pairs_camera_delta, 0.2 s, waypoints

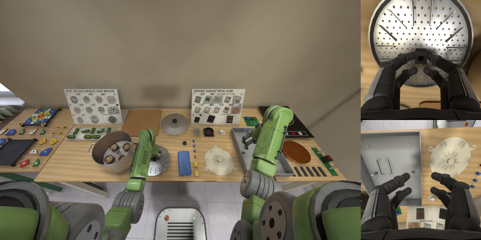R 412 146 699, 0 65 76, -100 0 0, 43, tips 18 -30 146, 18 30 146, -18 30 146, -18 -30 146. L -180 253 839, 0 65 76, -100 0 0, 20, tips 19 18 147, 18 -18 147, -18 -14 146, -18 14 146. Base. Head 0 49. Camera 828, 0 -65 -76

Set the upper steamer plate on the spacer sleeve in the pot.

R: position x=-1 y=+0 z=+0 grip=+1 thumb thumb_x=+0 thumb_y=-1 thumb_z=+1 index index_x=+0 index_y=+0 index_z=+1 middle middle_x=+0 middle_y=+0 middle_z=+1 ring ring_x=+0 ring_y=+0 ring_z=+1 | L: position x=+0 y=+0 z=+0 rotation rx=-0.2 ry=+0.2 rz=+0.1 grip=-18 thumb thumb_x=+0 thumb_y=-31 thumb_z=-18 index index_x=+0 index_y=+42 index_z=-28 middle middle_x=+0 middle_y=+36 middle_z=-25 ring ring_x=+0 ring_y=-36 ring_z=-25 | base forward=+0 left=-1 turn_left=+0.0 | head pan=-0.2 tilt=+0.0
